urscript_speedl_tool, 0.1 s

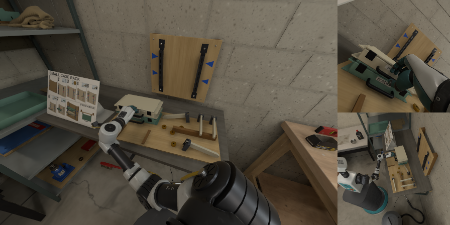R -207 458 545, 17 71 69, 16 -71 69, 20, tips 15 29 124, 21 64 125, 4 64 125, -12 65 122, -27 67 109. Base. Head -51 36. Camera 558, 4 62 78, 100 -6 0

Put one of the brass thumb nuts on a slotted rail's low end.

speedl(in_tool([-0.003, -0.021, 0.038, 0.00, 0.00, 0.00]), a=5)
rq_move(201)
set_thumb([0.000, 0.000, 0.000])
set_index([0.000, 0.000, 0.000])
set_middle([0.000, 0.000, 0.000])
set_ring([0.000, 0.000, 0.000])
set_little([0.000, 0.000, 0.000])
set_base([0.000, 0.000, 0.00])
set_head([0.00, 0.00])
